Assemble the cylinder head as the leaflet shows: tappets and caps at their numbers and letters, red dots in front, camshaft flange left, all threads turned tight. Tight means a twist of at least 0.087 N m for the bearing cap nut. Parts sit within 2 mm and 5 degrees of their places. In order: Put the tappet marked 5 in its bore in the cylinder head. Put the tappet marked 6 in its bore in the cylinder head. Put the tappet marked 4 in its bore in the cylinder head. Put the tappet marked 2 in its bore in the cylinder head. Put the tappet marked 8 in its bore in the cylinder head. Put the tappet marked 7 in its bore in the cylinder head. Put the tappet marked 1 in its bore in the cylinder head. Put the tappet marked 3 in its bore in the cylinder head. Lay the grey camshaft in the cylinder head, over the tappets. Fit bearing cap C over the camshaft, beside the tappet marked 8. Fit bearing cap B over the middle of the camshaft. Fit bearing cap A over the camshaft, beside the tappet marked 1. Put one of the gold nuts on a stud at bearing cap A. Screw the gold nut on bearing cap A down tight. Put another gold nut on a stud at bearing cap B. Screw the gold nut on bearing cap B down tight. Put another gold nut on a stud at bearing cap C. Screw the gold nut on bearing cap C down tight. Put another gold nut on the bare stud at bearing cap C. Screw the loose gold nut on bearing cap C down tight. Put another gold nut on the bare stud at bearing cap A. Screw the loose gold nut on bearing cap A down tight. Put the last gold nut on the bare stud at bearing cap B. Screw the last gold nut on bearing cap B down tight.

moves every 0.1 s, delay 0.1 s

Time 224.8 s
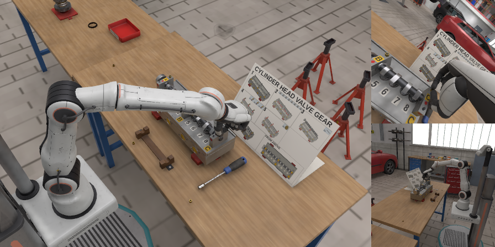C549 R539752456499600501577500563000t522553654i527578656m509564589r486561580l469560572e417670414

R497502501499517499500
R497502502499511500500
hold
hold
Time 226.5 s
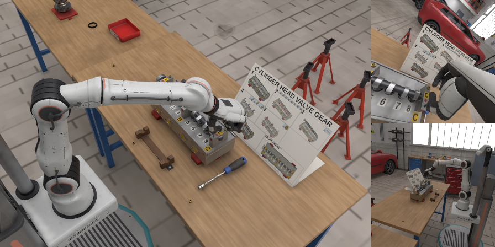C549 R536745451501600500591499541005t523547655i525587656m509561601r486558588l469557580e408668414

R475514460500507501500m500501503r500500503l501500502
R475523461500506500500m500501502r500500503l501500502
R476527462499506500500r500500503
R476531461499506501500r500500503l500499501
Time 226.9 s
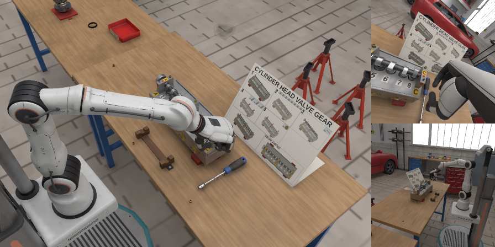C549 R525752434501600501595499532006t524547654i525587656m509562605r486557591l470556583e396666411

R477530462499506501500l500499501
R478529463499506501500r500500501
R477530462499506501500
R477529462499506501500
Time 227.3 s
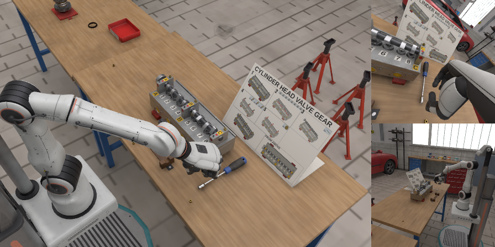C549 R515765417501600501597499523006t524547654i525587656m509562605r486557594l469555585e388666410

R477531463499506501500
R481534469499505500500
R486536477498504500500
R491532486
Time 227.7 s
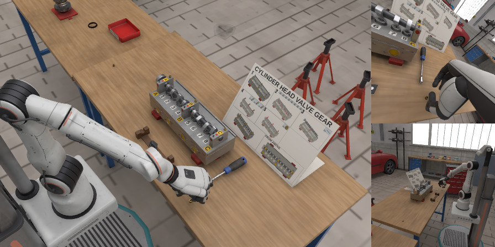C549 R506780403501600501599499515006t524547654i525587656m509562605r486557594l469555585e385667412

R496523494
R498513498
hold
hold
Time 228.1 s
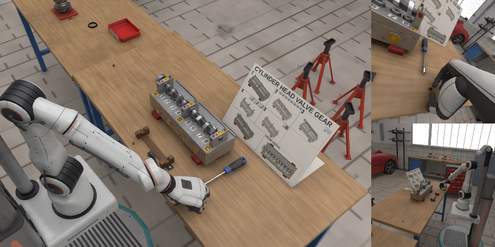C549 R505788400500600500599500514006t524547654i525587656m509562605r486557594l469555585e389666411

hold
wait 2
R501500500
hold
hold
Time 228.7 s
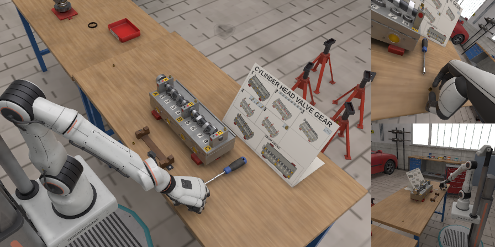C549 R505788400500600500599500514006t524547654i525587656m509562605r486557594l469555585e390666411

R500499500
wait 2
R501501501500498500500
R502503502500496500500
R502504503501495500500
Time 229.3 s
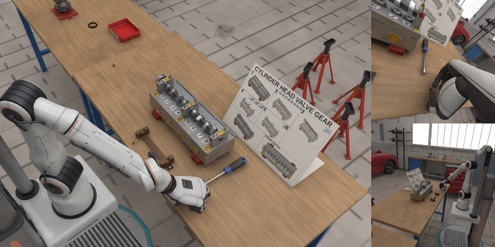C549 R505789400500600500599500516006t524547654i525587656m509562605r486557594l469555585e390666411

R502504503501494500500
R501506502500495500500
R500507501500497500500
R500504501
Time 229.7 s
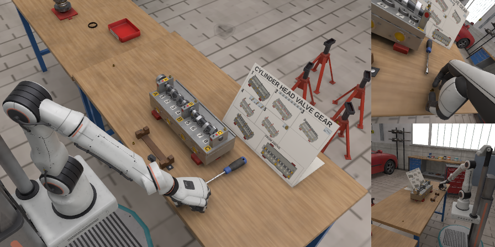C549 R506791401500600500597500523006t524547654i525587656m509562605r486557594l469555585e394666410

Ri500500501
hold
hold
R498498500i499501502
R497494500t500502501i500499502
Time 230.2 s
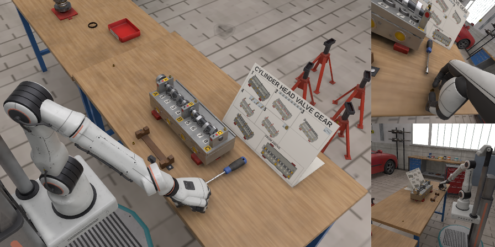C549 R506791401500600501597499524006t524547654i525586655m509562605r486557594l469555585e395666410

R498494500t500505500i500495500
Ri501494499
Rt500504500i501494500
Rt500503500i501495500
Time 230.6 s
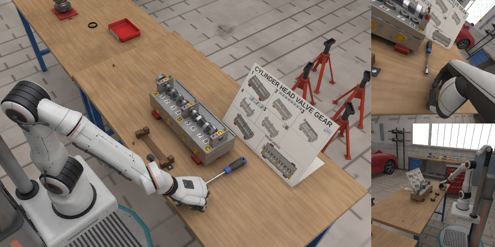C549 R506789401500600500597500524000t524551655i525583657m509562605r486557594l469555585e393666410

Ri500495500
Rt500503500i500494500
Rt500504500i500495500
Rt500500499i500498499
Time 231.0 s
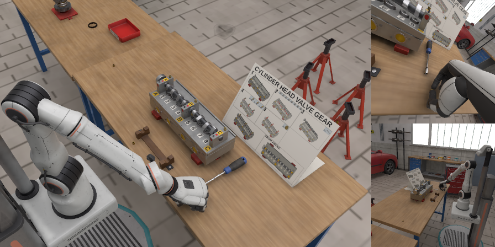C549 R506789401500600500597500524000t524553655i526578657m509562605r486557594l469555585e393666410

Rt501503498i501497497m500500497r500500498l501501498
R500501500t501503497i501496496m500499495r500500496l501501496
Rt501505498i501495498r500500496
Rm500500495r500500496l501501496
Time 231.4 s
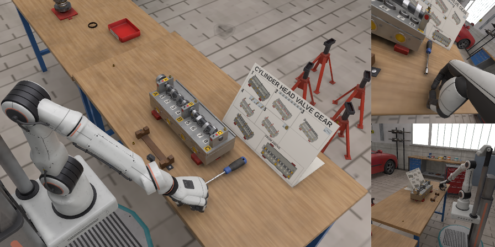C549 R506790401500600500597500524000t524553655i526577657m509562603r486557592l470556583e393666410

Ri500496499m500500495r500500496l501501497
Rt500504498i500497498r500500496l500501497
Rm500501497r500501497l500501497
R500497500
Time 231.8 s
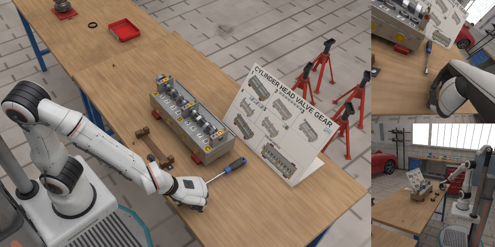C549 R506789401500600500597500524000t524553655i526577657m509561597r486557587l470557578e393666410

R500494500r499502499
R500491500
R500490500m500500501l500499501
R500483501
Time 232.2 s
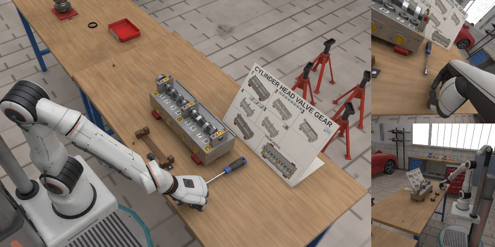C549 R506787401500600500597500524000t524553655i526577657m509563595r486559585l470558576e392666410

R501477503500498500500r500500501
R503474507500493500500
R506476511500488501500
R507479515500485501500
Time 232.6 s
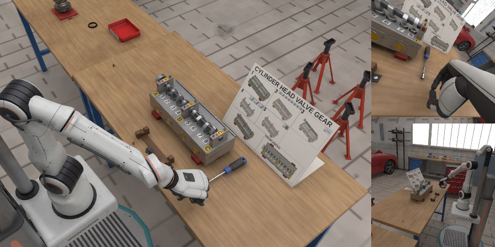C549 R506778403501600500596499528000t524553655i526577657m509562596r486559586l469557577e387666412

R508483518500483500500r500500499
R509484519501482500500t501505498i501496498m500500499r500501498l501501499
R509484519501483501500m500500497r500501497l501501498
R508484519501483501500r500501497l501501498
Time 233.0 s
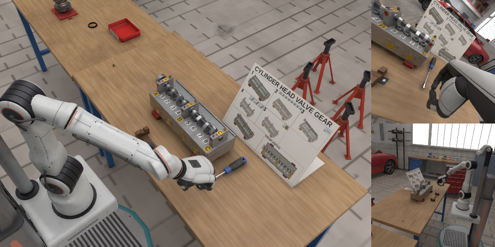C549 R510770410500600499586500551000t524553655i526577657m509562596r486559585l469557577e391666411

R508484518501482500500m500501497l500501498
R509484518501482500500
R509484519501482500500
R509484519501483500500
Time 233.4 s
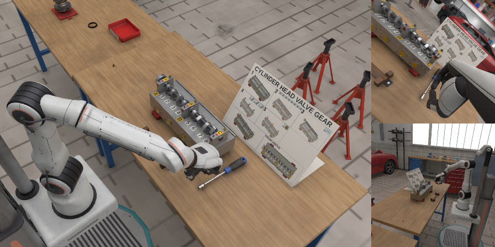C549 R513763418500600499569500572000t524553655i526577657m509563592r486560582l469559575e398666409

R508484518501483501500
R508484518501483501500
R509484518501482500500
R509484519501482500500
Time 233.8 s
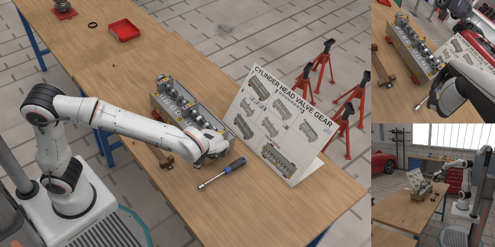C549 R517756426500600499547501588000t524553655i526577657m509564592r486560582l469559575e406667408

R508484518501483501500
R508484519501483501500
R509485518501483501500
R509486519501482501500
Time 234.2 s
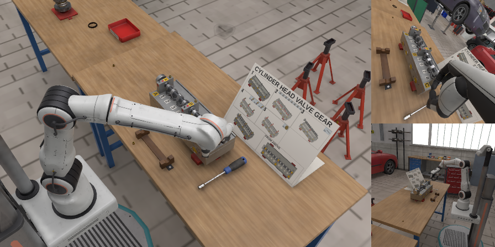C549 R521748435500600500522500598000t524553655i526577657m509564592r486560582l469559575e417670409

R508489518501483500500
R508491518500483500500
R507492518500483501500
R507497517501485501500
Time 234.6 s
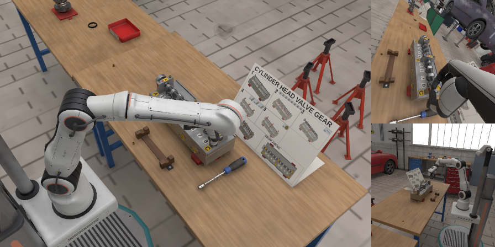C549 R525743443501600500494500600000t524553655i526577657m509564592r486560582l469559575e429674410

R506503514501487500500
R504510509500491500500
R501514505500495501500
R500509502
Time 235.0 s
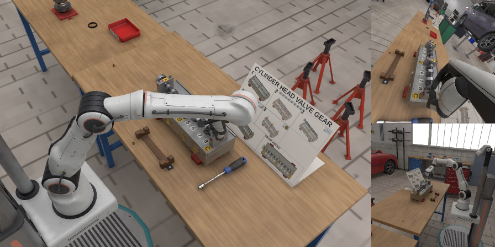C549 R528744449500600500475500597000t524553655i526577657m509564592r486560582l469559574e438679413

hold
R499499500
hold
hold
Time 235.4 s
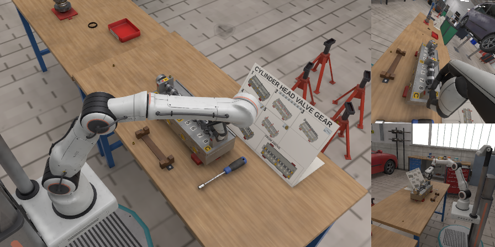C549 R528747450499600500473500596000t524553655i526577657m509564592r486560582l469559574e440680413

R498500499
R498502499
R498503499
R498502500
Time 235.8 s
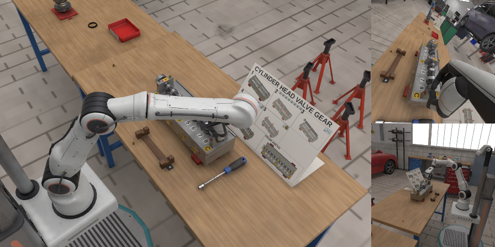C549 R528748450500600500473500596000t524553655i526577657m509564592r486560582l469559574e439680413

R499500500
hold
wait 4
R498499499
hold
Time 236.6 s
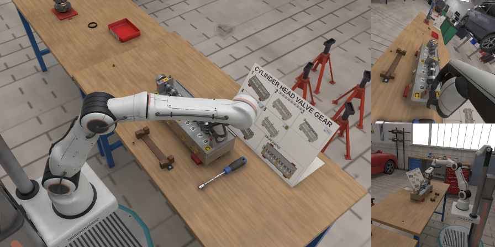C549 R528749450499600500473500596000t524553655i526577657m509564592r486560582l469559574e439680413

hold
Rt501504498i501497498
Rt500501499i500499499
Rt500499500i500501500
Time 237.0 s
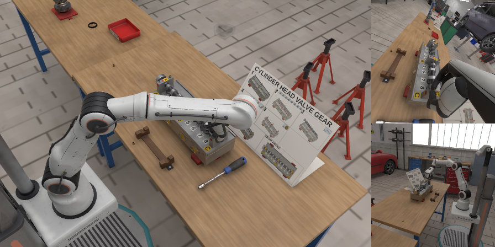C549 R528749450499600500473500596000t524553655i526578657m509564592r486560582l469559574e439680413

Rt500498500i500501500
Rt500497500i500502500
Rt500495500i499506500m500500503r500499503l500499502
Rt500495500i499507500m500499507r500497505
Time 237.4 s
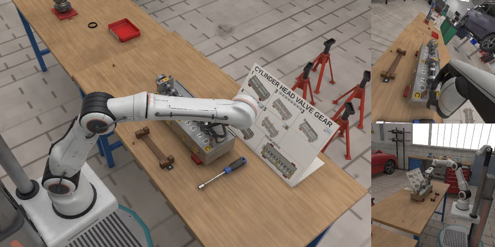C549 R528749449499600500473500596000t524551655i527579657m509564592r486560582l469559574e439680413

Rt500497500m500500508r500496505l501497505
Rr500497505l501498505
Rm499500503r500500503l501499503
R500500500t500503500i500499499m499499506r500501506l501500505
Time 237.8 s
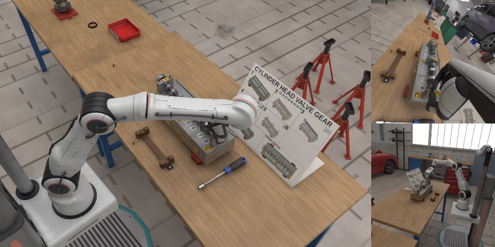C549 R528749449499600500473500596006t524547655i526586657m509563600r486556588l469556579e439680413

R506503501i500498499m500500503r500500503l501500502
R513506502m500500503r500500503l500500503
R510505501m500500502r500501501l500500502
Ri500499500
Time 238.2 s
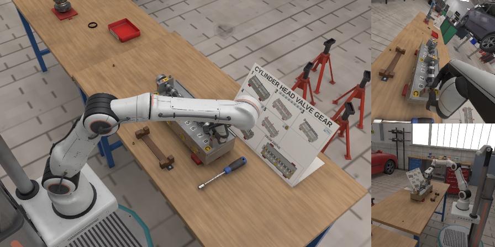C549 R531750450499600500473500596002t524550655i526585656m509563604r486556593l470556583e442682413

hold
R498498500500500499500
R498499501
R497500506
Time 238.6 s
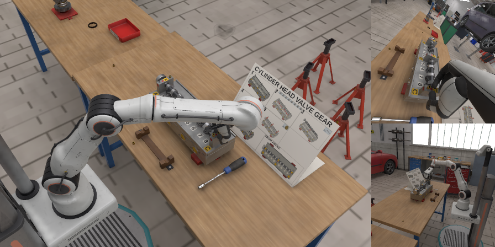C549 R532751450500600500473500596002t524550655i526584657m509562605r486557594l470556585e443682413

R493501509
R479500503
R469499492
R476498484t505502499
